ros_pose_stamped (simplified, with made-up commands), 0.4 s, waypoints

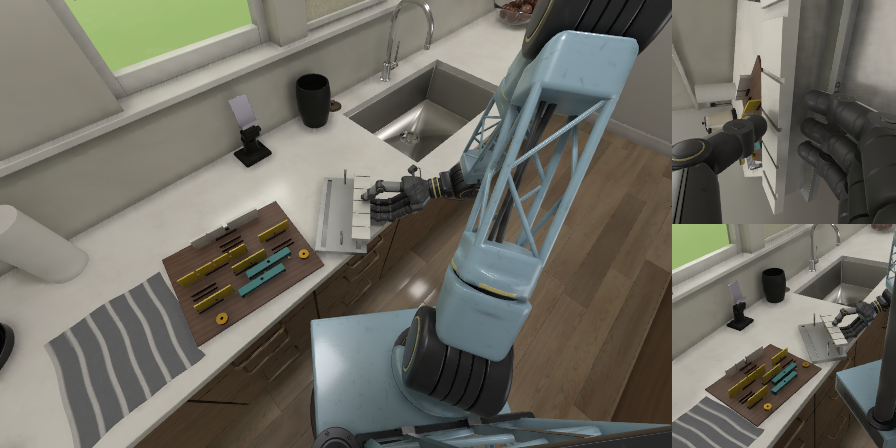R 536 26 989, 15 89 -42, -7 -41 -91, 34, tips 0 -29 176, 30 27 178, 0 27 178, -30 27 178. Camera 10 195 1677, 55 -6 -83, -11 -99 0
pose: {position: {x: 0.5356, y: 0.0260, z: 0.9894}, orientation: {x: -0.840, y: 0.071, z: -0.046, w: 0.536}}
gripper: {position: 0.0335}
thumb: {thumb_x: 0.0000, thumb_y: -0.0295, thumb_z: 0.1758}
index: {index_x: 0.0303, index_y: 0.0274, index_z: 0.1780}
middle: {middle_x: 0.0000, middle_y: 0.0273, middle_z: 0.1780}
ring: {ring_x: -0.0303, ring_y: 0.0273, ring_z: 0.1783}

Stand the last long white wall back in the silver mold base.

pose: {position: {x: 0.5377, y: 0.0365, z: 0.9898}, orientation: {x: -0.840, y: 0.071, z: -0.046, w: 0.536}}
gripper: {position: 0.0337}
thumb: {thumb_x: 0.0000, thumb_y: -0.0299, thumb_z: 0.1762}
index: {index_x: 0.0303, index_y: 0.0269, index_z: 0.1775}
middle: {middle_x: 0.0000, middle_y: 0.0268, middle_z: 0.1775}
ring: {ring_x: -0.0303, ring_y: 0.0277, ring_z: 0.1784}
